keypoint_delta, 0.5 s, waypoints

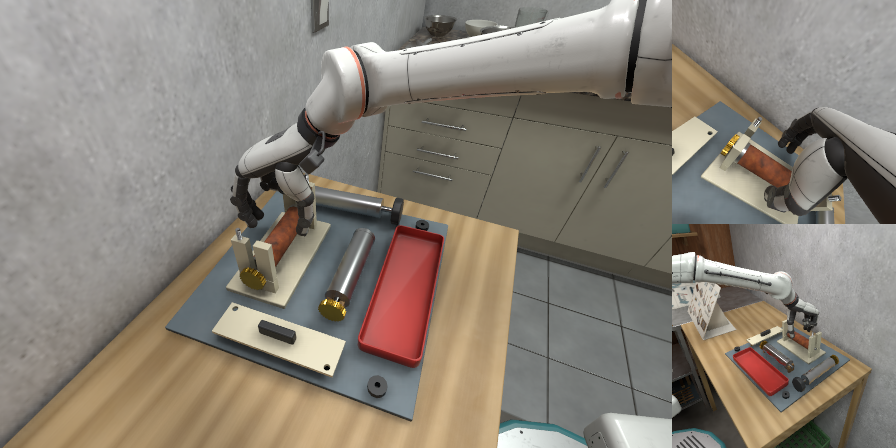R -106 422 480, 1 100 0, -94 1 34, 74, tips 21 18 176, 34 114 178, 9 114 178, -14 57 94, -30 55 84. Base. Camera 532, 0 67 74, 100 0 0

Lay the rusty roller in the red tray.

R499516499490499504512499496t500506500i500494500m500494500r500500500l500500500 B500500500
